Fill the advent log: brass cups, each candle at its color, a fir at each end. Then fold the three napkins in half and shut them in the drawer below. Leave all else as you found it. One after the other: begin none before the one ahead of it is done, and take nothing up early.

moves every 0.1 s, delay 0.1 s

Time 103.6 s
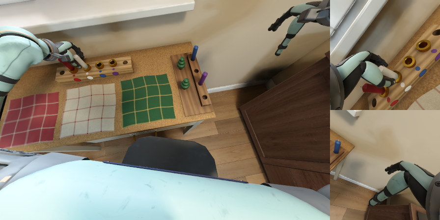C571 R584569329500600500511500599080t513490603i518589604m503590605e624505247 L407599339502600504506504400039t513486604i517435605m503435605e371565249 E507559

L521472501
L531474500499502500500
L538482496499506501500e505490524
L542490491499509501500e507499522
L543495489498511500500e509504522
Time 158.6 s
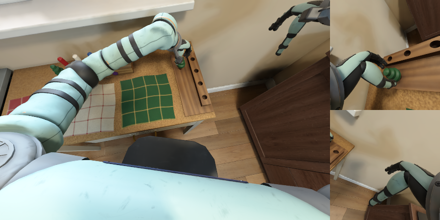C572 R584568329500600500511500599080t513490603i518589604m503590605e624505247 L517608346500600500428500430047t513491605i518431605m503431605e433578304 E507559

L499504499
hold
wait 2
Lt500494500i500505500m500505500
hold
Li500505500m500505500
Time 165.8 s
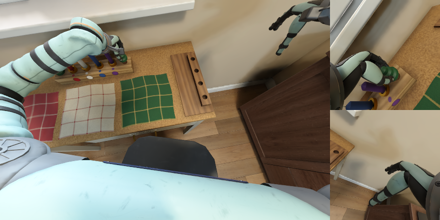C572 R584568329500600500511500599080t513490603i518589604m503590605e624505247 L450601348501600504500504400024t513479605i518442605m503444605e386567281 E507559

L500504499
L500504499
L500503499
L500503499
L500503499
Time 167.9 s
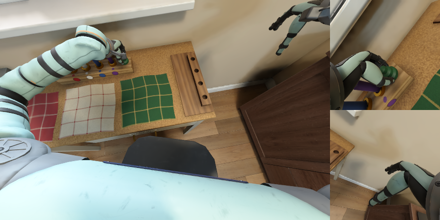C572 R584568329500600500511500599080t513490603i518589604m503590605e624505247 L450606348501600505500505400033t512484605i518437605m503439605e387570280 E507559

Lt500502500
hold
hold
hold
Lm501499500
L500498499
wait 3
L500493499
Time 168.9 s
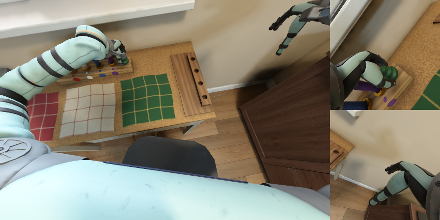C572 R584568329500600500511500599080t513490603i518589604m503590605e624505247 L450606348501600505500505400044t512489605i518433605m504432605e387570281 E507559

L500487499
L500481498499500500500
L501476497
L503474494498501501500
L505475490497502501500
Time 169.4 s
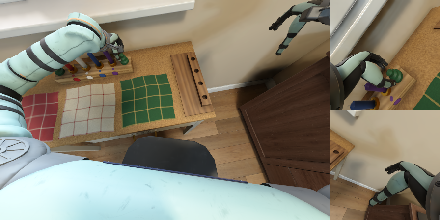C572 R584568329500600500511500599080t513490603i518589604m503590605e624505247 L450597347501600503500503400044t512489605i518433605m504432605e386566282 E507559

L508479485498504501500
L510484480499507501500
L512489476499509500500
L512492475499510500500
L511494478499509500500
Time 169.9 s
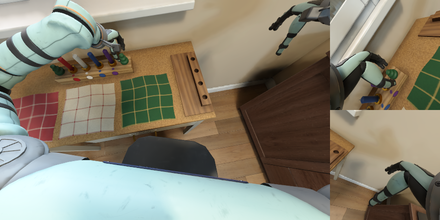C572 R584568329500600500511500599080t513490603i518589604m503590605e624505247 L456589337499600500488500401044t512489605i518433605m504432605e385559284 E507559

L508495483500507500500
L505496488500505500500
L503497492
L502497496500501499500
hold
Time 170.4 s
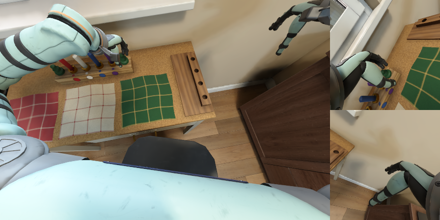C572 R584568329500600500511500599080t513490603i518589604m503590605e624505247 L459587330499600500478500402044t512489605i518433605m504432605e384558283 E507559

hold
hold
B496500503
B486498513
B473496527
L499496494 B460495540
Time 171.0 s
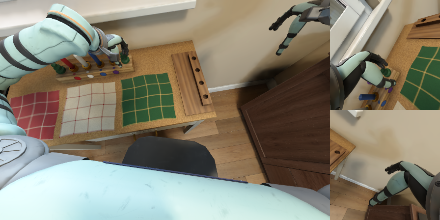C572 R584569328500600499511501599080t513490603i518589604m503590605e624505245 L459588329500600500478500403044t512489605i518433605m504432605e384557281 E507559

B450493548
L499497496500500500500 B444492553
B443492555
B446492553
B453493546
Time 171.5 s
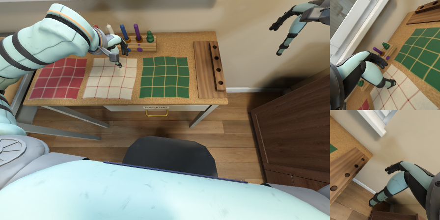C571 R584568329500600500511500599080t513490603i518589604m503590605e625505247 L459587330500600500477500403044t512489605i518433605m504432605e385558284 E507559

B464495536
B477497523
B490498510
hold
hold
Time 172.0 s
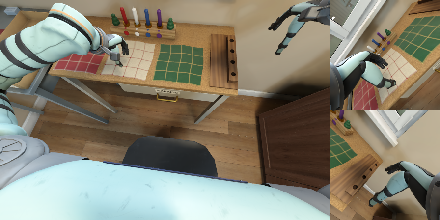C571 R584568330500600500512500599080t513490603i518589604m503590605e624505249 L459587331500600500477500403044t512489605i518433605m504432605e385558285 E507559

hold
hold
hold
hold
hold
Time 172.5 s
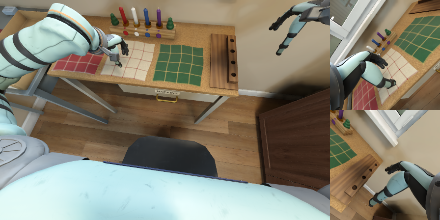C572 R584568329500600500511500599080t513490603i518589604m503590605e624505247 L459587330500600500478500403044t512489605i518433605m504432605e384558283 E507559

hold
hold
hold
Re504509502
Re507518503
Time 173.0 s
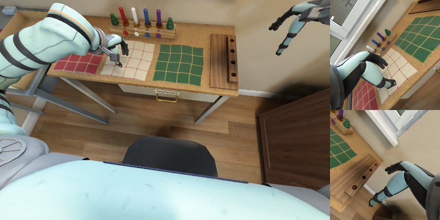C572 R584568329500600500511500599080t513490603i518589604m503590605e624505247 L459587330500600500478500403044t512489605i518433605m504432605e384558283 E507559

Re508521503
Re507520503
Re507519502
Re506521504
Re505520504
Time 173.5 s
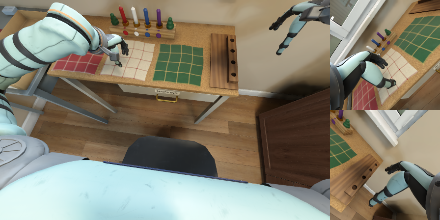C572 R584568329500600499512501599080t513490603i518589604m503590605e628516247 L459587330500600500478500403044t512489605i518433605m504432605e384558283 E507559

Re504520505
Re504522505
Re504524506
Re503527507 Le501501501
Re501529508
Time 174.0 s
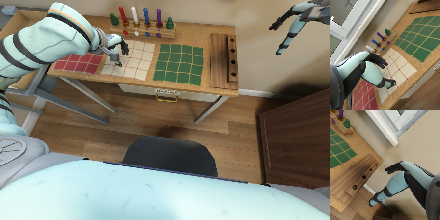C572 R584568329500600499511501599080t513490603i518589604m503590605e631527249 L459587330500600500478500403044t512489605i518433605m504432605e384557283 E507559

Re500532509
Re498534510
Re496536511
Re495528510
hold
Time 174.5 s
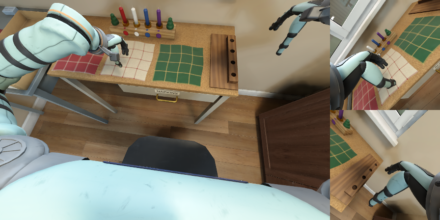C572 R584568329500600500511500599080t513490603i518589604m503590605e631545253 L459587330500600500477500403044t512489605i518433605m504432605e384558283 E507559

hold
hold
hold
R498500499500501502500
R494501499499502507500e499503501
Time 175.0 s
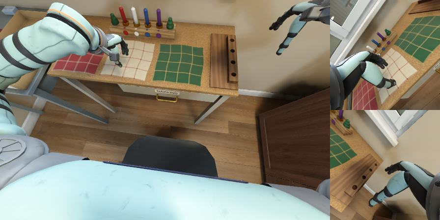C572 R584568329500600500512500599080t513490603i518589604m503590605e630548254 L459587330500600500478500403044t512489605i518433605m504432605e384557283 E507559

R490502499497504512500e499503501
R486503498496506516500e499503501
R482503498495507521500e499505501
R478501498493510527500e499506501
R475498498490513532500e499507501
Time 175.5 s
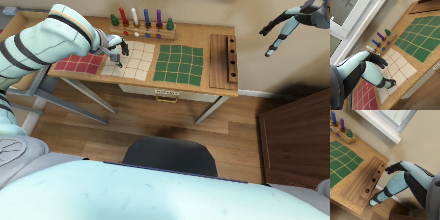C572 R577570328474596494519511598080t513490603i518589604m503590605e630550254 L459588330500600500477500403044t512489605i518433605m504432605e384558283 E507559

R473494499487515536500e499508500
R472489500484518540500e499508500
R474483501480521544500e499509499
R478477504475524548500e499511498
R483470509469525552500e499511498
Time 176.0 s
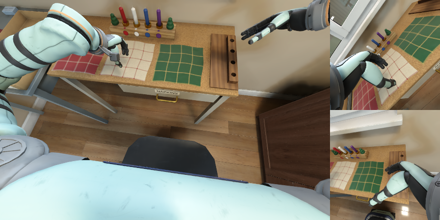C572 R560565328415552491525555580080t513490603i518589604m503590605e630553253 L459587330500600500478500403044t512489605i518433605m504432605e384558283 E507559

R492466514464526555500e499511498
R503464520459526558500e499512498
R513464525455525561500e498513498
R519464528454522563500e497513499
R518464529457519565500e495513503
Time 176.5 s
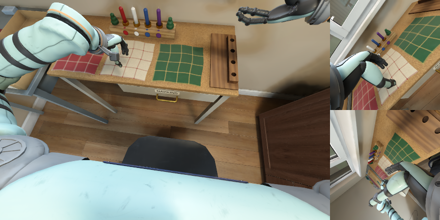C572 R558543340417459538463591518080t513490603i518589604m503590605e630559252 L459587330500600500478500403044t512489605i518433605m504432605e384557283 E507559

R513468527462516563500e494512506
R508476523465513559500
R506488519465511555500
R505501516465510553500
R503514513463510551500
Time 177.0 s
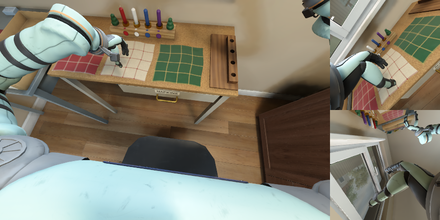C572 R568530357496459591400504497080t513490603i518589604m503590605e627564255 L459587330500600500478500403044t512489605i518433605m504432605e384558283 E507559

R500525511462509548500
R497535510462510545500e489508515
R495543509462512541500e488506517
R492547506462512535500e487503519
R488547500463512530500e487501519
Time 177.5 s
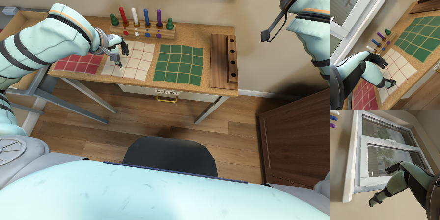C572 R569550364518541589436436542080t513490603i518589604m503590605e622568262 L459587330500600500478500403044t512489605i518433605m504432605e384558283 E507559

R486545494464513524500e486500519
R485540490467512519500e486499519
R484535489470511514500e486498519
R486530490472511510500
R488525491475510507500
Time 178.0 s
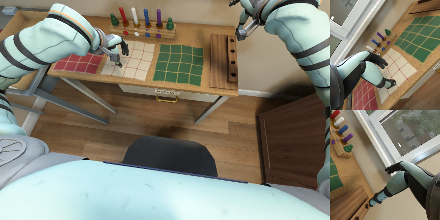C572 R561576360504591541477461589080t513490603i518589604m503590605e614568271 L459587330500600500478500403044t512489605i518433605m504432605e384558283 E507559

R489520492479508504500
R491514493483506502500
R493510495487505501500
R495506496492503500500
R498502497496501500500
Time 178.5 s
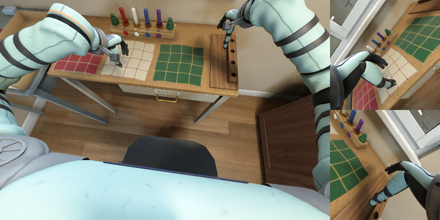C572 R555588355500600504493496600080t513490603i518589604m503590605e607566279 L459587330500600500478500403044t512489605i518433605m504432605e384558283 E507559

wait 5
R501498499
hold
hold
R500499499 Lt500499500
R499501500t500506501i500494501m500494500 L503500502t500497500i499501500
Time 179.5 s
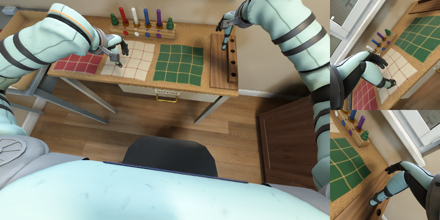C572 R555588355500600500494500600080t513490603i518589604m503590605e607566280 L459587330500600500478500403044t512489605i518433605m504432605e384558283 E507559

R498502501t500511501i500489501m500488500 L506502506t501493500i499504500m500502500
R497504503t500511501i500488501m500488500 L509503510500501500500t500498500i500501500m500501500
R496506505t500512500i500489500m500488500 L512504514t500494499i500504500m500503500
R495509506t500512500i500489500m500488500 L515506518t500502500i500499500m500501500
R494510507t500512500i500489500m500488500 L518508520501501500500
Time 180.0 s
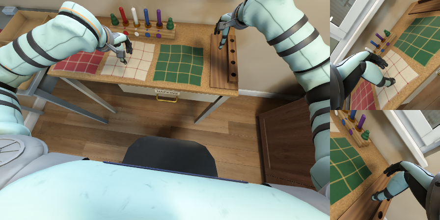C572 R553591356500600500494500600062t513501605i518576606m503577605e605567281 L463589335500600500477500403038t513485604i518435605m504433605e389561287 E507559

R492511508i500496500m500497500 L520508523501502500500
R492512508t500501500m500499500 L521509525
R492513508t500502500i500497500m500498500 L521510526501502500500
R492513509t501513498i500489499m500493499 L522510526
R492512509t500501500i500498500m500498500 L522509525501501499500
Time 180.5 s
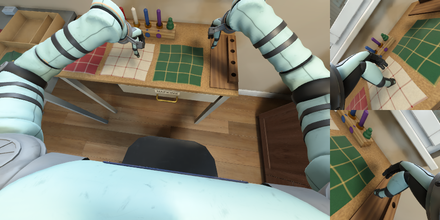C572 R549599361500600500494500600044t513511605i518568606m503568605e599570283 L474595348499600500474499403040t513486605i518435605m504434605e401568295 E507559

R492513508t500499500i500501500m500499500 L521509525501501499500
R492513508500501500500 L521511525501502500500
R493513509 L521512525
R493513509 L519514525
R494513508 L518517524
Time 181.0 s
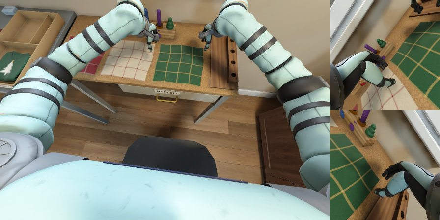C572 R545607367500600499495501600039t513514604i518565605m503565605e592573286 L485602363499600500471499404040t513486605i518435605m504434605e416572302 E507559

R495514506 L518518523
R496514505 L517518521
R498513503 L513518516
R499511501 L509516512
R499509500 L505515506
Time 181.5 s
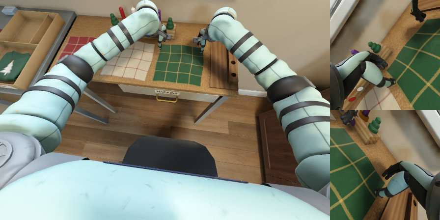C572 R542615371500600499495501600039t513513604i518565605m503565605e587576287 L495613375500600500471499404040t513486605i518435605m504434605e431574305 E507559

R499507500 L502513502
R500504499 L500508500
R500501499 L499504499500500500500
R500500499 L500501499
hold
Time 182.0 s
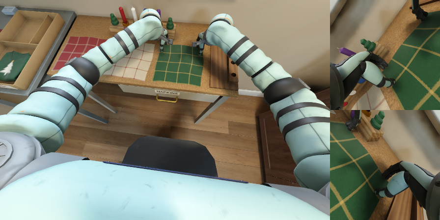C572 R542620371500600500495500600039t513513604i518565605m503565605e586577286 L496619378500600500471500404040t513486605i518435605m504434605e434576305 E507559

hold
hold
L500499499
R500500498
R500502498 L499500498
R500502499
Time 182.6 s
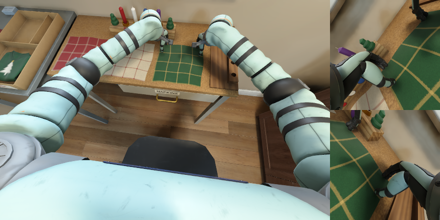C572 R542620371500600500495500600039t513513604i518565605m503565605e586577286 L496620378500600500471500404040t513486605i518435605m504434605e434576305 E507559

R500501499 L500499499
R500502499m500501500 L500499499
L500500499
hold
L500500500
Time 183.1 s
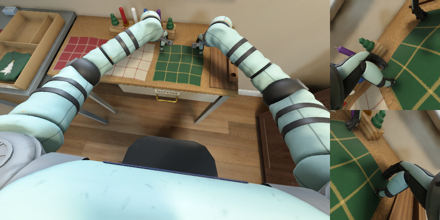C572 R542621372500600500495500600039t513513604i518565605m503565605e586578287 L496621378500600500471500404040t513486605i518435605m504434605e434576305 E507559

L500500500
Ri500501500 L500500499
Rm500502501
hold
Lm499500500
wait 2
L500501499
R500502499 Lm500501501
Ri500501500 L500502499
Rm500503501 Lt500501500i501500501
hold
Rt499499500
Li500500499
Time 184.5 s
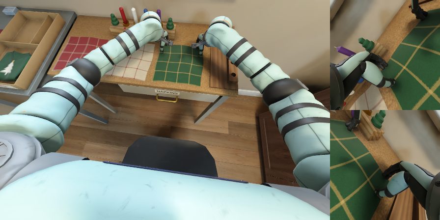C571 R542621372500600500495500600039t513514604i518565605m503565605e585578287 L496621379500600501471501404040t513487604i518435606m503435606e435577305 E507559

hold
R500503499 Lm501500500
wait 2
Rt500504500i500495500m500496500 Lt500495500i500504500m500505500
R500502499
Rt500505500m500495500
Rt500505500i500495500 L500502499t500495500i500504501m500501500
Ri500495500m500498500 L500501499t500495500
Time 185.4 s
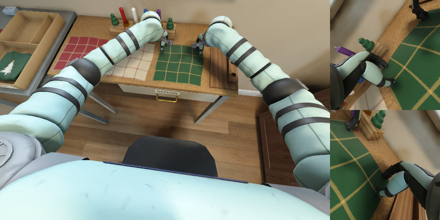C572 R542621372500600500495500600036t513515605i518564605m503564605e585578287 L496621378500600500471500404037t513486605i518439605m503435606e435577305 E507559

Rt500505500i500495500m500499500 Li500504500
Rt500505500i500494500 Lt500494500i500506500
Rt500505500 Lt500494500i500507500
Rt500506500i500498500
Rt500506500i500499499m500501500 Lt500494500i500502499
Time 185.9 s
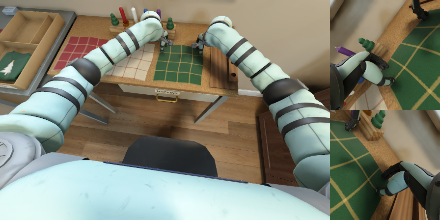C572 R542621372500600500495500600031t513519605i518562606m503563605e586578287 L496621378500600500471500404031t512482605i518442606m503436605e435577305 E507559

Lt500495500m500499500
Rt500506499 Lt500495500
Rt500506499 Lt500494500
Rt500506499 L500502500t500494500
Rt501511497i500495499m500496499 Lt500493499
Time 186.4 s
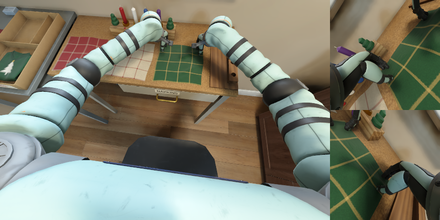C571 R542621372500600500495500600028t513522605i518561605m503565605e585578287 L496621378500600500471500404024t512476605i518444605m503435605e435577306 E507559

Rt502520493i500488497m500493498 Lt501491497i500504499m500503499
Rt503528488i500484495m500490497 Lt502481493i500511497m500507498
R500502500t502520491 Lt503472488i499516495m500510498
R500502499t501511495i499492498m500492499 Lt503473488i499514495m500509498
Lt502485493m500506499
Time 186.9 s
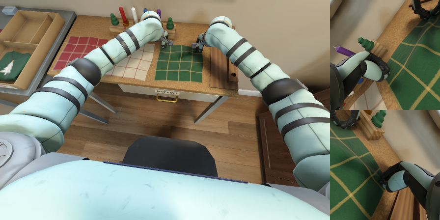C572 R542622372500600500495500600001t514541599i518551603m503559603e585578286 L496621378500600500471500404000t513459600i517453603m503440604e435576305 E507559

R500502497t502509496m500494500 L499500497m500505499
R500498499500500500500t502511495i500489496m501495499 L500498499t501511505i501499502m500500502
Lt501509505m500501502
Rt502512495i500487496m500497500 Lt501507505i501500502m500501502
Lt500501502i500502501m500503501
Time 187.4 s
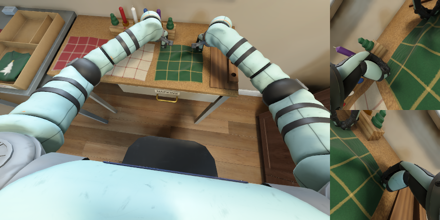C572 R542621372500600500495500600000t513543599i518551603m504552602e585578286 L496621378500600500471500404002t513464603i517452604m503446604e435576305 E507559

Rm500497500 Lt500498501i500503501m500504501
Rt503513494i498486495m500496499 Lt500496500i500504500m500505500
Lt500495500i500506500m500506500
L500499498i500506499m500501500
R501497499t503514493i500485494m500496499 L500497498i500507498
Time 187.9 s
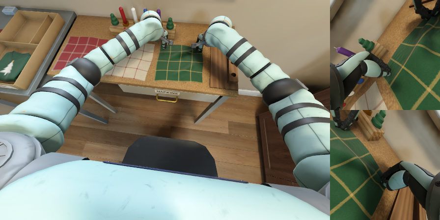C572 R542621372500600500495500600000t512543600i517551605m503551603e585578286 L496621378500600500471500404000t512463605i518455606m503449606e435576305 E507559

R501495499 L499494498t501493498i500505498m500502499
R500493499 L499491496t503483494i499511496m501507498
R500493498t503514492i498486494m501495498 L499492493t504473488i498516493m501510496
R500493498i497486494 L499495492t505471485i497519491m501509496
R500494499 L498497492t502498499i499505498m500501500
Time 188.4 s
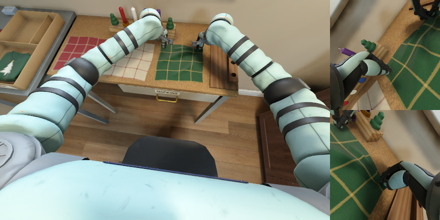C572 R542619371500600500495500600000t512544600i519548604m504551604e586577286 L496618376500600500471500404000t510457604i518458606m504453605e433576305 E507559

R500495499m500495498 L499498494t503499498i500505498
Rt504514492 L500499496t503495497i499507497m500503499
R500498499 Lt504488493i499510495m500505497
Lt502496498i499504499m500502499
Lt502501500i499500500m499500500
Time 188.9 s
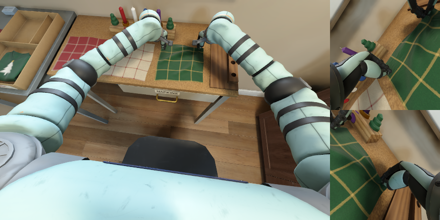C572 R542618372500600500495500600000t511544600i517548604m503550604e586577287 L496618375500600500471500404000t511457602i520462604m504453605e432577304 E507559

Lt501502500i498498501
Lt501503500i500498500m500498500
Lt501514502i502486503m500489501
Lt501529502i503473503m500483501
Lt501532501i501468501m500480500
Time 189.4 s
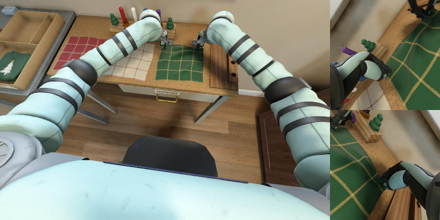C572 R542618372500600500495500600000t511544600i517548604m503550604e586577287 L496618375500600500471500404001t510466604i519456606m503447605e432577304 E507559

Lt501524500i500477500m501485500
Lt501513499i498486497m501489499
hold
hold
Lt501501500
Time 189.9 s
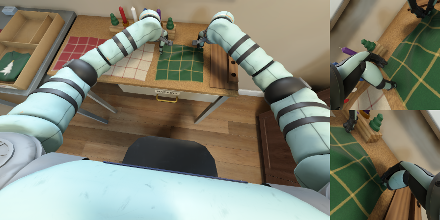C572 R542618372500600500495500600000t511544600i517548604m503550604e586577287 L496618375500600500471500404054t512494604i519427606m504427605e432577304 E507559

Lt501500500i499500499
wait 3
L500502500
L500505501
L500505500
L500503500
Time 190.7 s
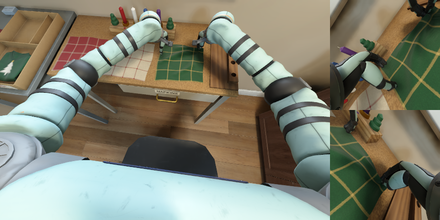C572 R542618372500600500495500600000t511544600i517548604m503550604e586577287 L496620375500600500471500404055t512495604i518427605m504427605e432577304 E507559

hold
hold
hold
L499499499
L499500499
L500501498
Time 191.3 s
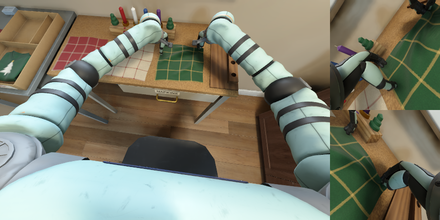C572 R542618372500600500495500600000t511544600i517548604m503550604e586577287 L496621375500600500471500404055t512495604i518427605m504427605e433578304 E507559

L500501498
hold
L500501499t501500501m500501501
hold
hold
Lm499501501
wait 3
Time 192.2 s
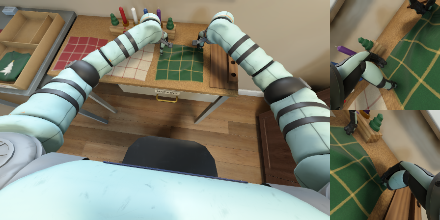C572 R542618372500600500495500600000t511544600i517548604m503550604e586577287 L496621376500600500471500404055t512494605i518427605m503427605e433578304 E507559

Lt501497499i500506500m500505500
L499502499t501497500
Lt501496500
L499502498t500495500i500505500m501500500
Li500505500
hold
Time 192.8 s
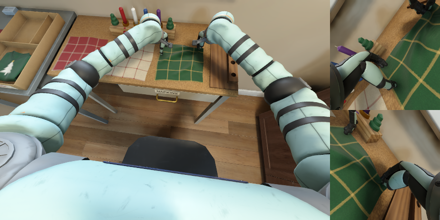C572 R542618372500600500495500600000t511544600i517548604m503550604e586577287 L496621376500600501471500404050t512493604i518434605m503427605e433578304 E507559

Lt500495500i500505500
Lt500495500m499500500
Li500504500
Li500504500
hold
Lt500495500i500505500
Lt500499500
Lt500498500i500501500m500501500
Lt501488499i500508498m501505500
Lt502478496i500514496m501508499
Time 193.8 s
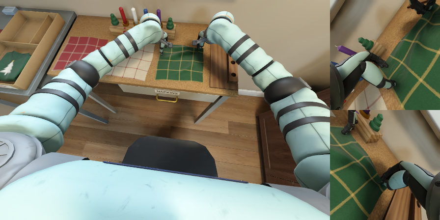C572 R542618372500600500495500600000t511544600i517548604m503550604e586577287 L496621376500600500471500404046t512491604i517439606m503426605e433578304 E507559

Lt502471494i500519495m501510499
Lt503472493i500514496m500510499
L500502500t502481494i499511497m500511499
Lt501490497i499508498m500511499
L499502497t501491497i499509497m500511499
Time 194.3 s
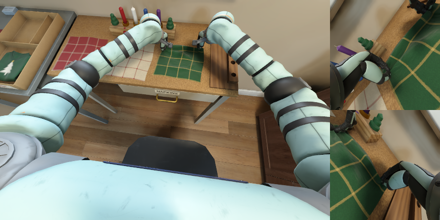C572 R542618372500600500495500600000t511544600i517548604m503550604e586577287 L496621376500600500471500404009t514466600i517455602m504434604e433578304 E507559

Lt501490496i500511496m500510498
Lt501489496i500513496m500508499
L500502498t501488495i500514495m500506499
L500503498t502488495i500515494
Lt503489496i500514494m500504500
